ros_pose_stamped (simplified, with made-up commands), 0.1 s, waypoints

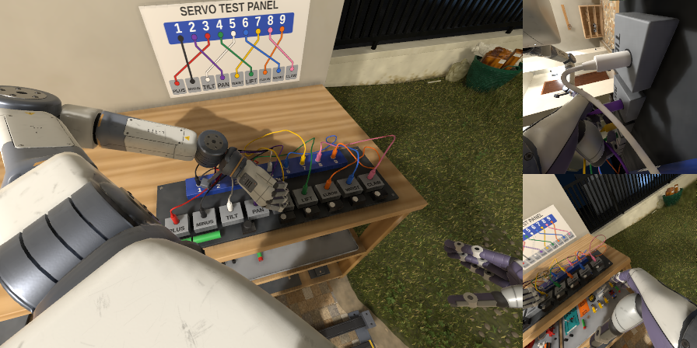R 425 -143 107, -21 82 -53, 98 15 -15, 96, tips 15 -12 123, 21 106 124, 4 106 125, -13 107 122, -28 104 102. L 402 215 46, 73 -41 -54, 50 86 3, 5, tips 16 -32 109, 18 -60 111, 7 -44 67, -10 -41 58, -22 -40 53. Base. Head 40 50. Camera 108 49 524, 49 41 -77, 64 -77 0
right_pose: {position: {x: 0.4252, y: -0.1428, z: 0.1067}, orientation: {x: -0.596, y: -0.640, z: -0.263, w: 0.407}}
right_gripper: {position: 0.0960}
right_thumb: {thumb_x: 0.0150, thumb_y: -0.0121, thumb_z: 0.1231}
right_index: {index_x: 0.0211, index_y: 0.1057, index_z: 0.1242}
right_middle: {middle_x: 0.0040, middle_y: 0.1063, middle_z: 0.1253}
right_ring: {ring_x: -0.0125, ring_y: 0.1067, ring_z: 0.1216}
right_little: {little_x: -0.0281, little_y: 0.1044, little_z: 0.1022}
left_pose: {position: {x: 0.4017, y: 0.2149, z: 0.0461}, orientation: {x: 0.236, y: 0.846, z: -0.112, w: 0.464}}
left_gripper: {position: 0.0053}
left_thumb: {thumb_x: 0.0161, thumb_y: -0.0316, thumb_z: 0.1094}
left_index: {index_x: 0.0178, index_y: -0.0603, index_z: 0.1108}
left_middle: {middle_x: 0.0068, middle_y: -0.0435, middle_z: 0.0673}
left_ring: {ring_x: -0.0097, ring_y: -0.0414, ring_z: 0.0584}
left_little: {little_x: -0.0217, little_y: -0.0402, little_z: 0.0529}
base: {forward: 0.0000, left: 0.0000, turn_left: 0.000}
head: {pan: 0.696, tilt: 0.874}

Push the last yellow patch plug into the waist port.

right_pose: {position: {x: 0.4253, y: -0.1427, z: 0.1062}, orientation: {x: -0.597, y: -0.642, z: -0.260, w: 0.406}}
right_thumb: {thumb_x: 0.0149, thumb_y: -0.0120, thumb_z: 0.1231}
left_pose: {position: {x: 0.4022, y: 0.2142, z: 0.0446}, orientation: {x: 0.232, y: 0.847, z: -0.110, w: 0.465}}
left_gripper: {position: 0.0389}
left_thumb: {thumb_x: 0.0147, thumb_y: -0.0108, thumb_z: 0.1152}
left_index: {index_x: 0.0148, index_y: -0.0873, index_z: 0.1158}
left_middle: {middle_x: 0.0058, middle_y: -0.0435, middle_z: 0.0733}
left_ring: {ring_x: -0.0097, ring_y: -0.0402, ring_z: 0.0649}
left_little: {little_x: -0.0208, little_y: -0.0392, little_z: 0.0584}
base: {forward: -0.0003, left: 0.0001, turn_left: 0.000}
head: {pan: 0.694, tilt: 0.873}
